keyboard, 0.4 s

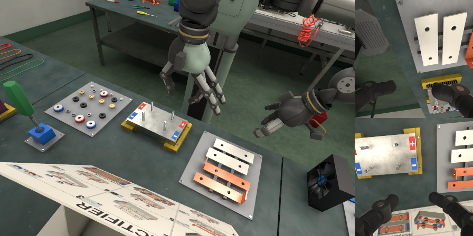R 48 295 371, 0 100 0, 90 0 -44, 39, tips 0 -29 145, 23 103 129, 0 28 147, -23 103 129. L 301 391 366, -40 89 22, -65 -11 -75, 41, tips 0 30 129, 23 -102 129, 0 -29 131, -23 -102 129. Base. Camera 517, 9 72 69, 99 -12 0

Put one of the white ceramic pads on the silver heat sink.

L> a25 f8 s13 k1 q5 l10
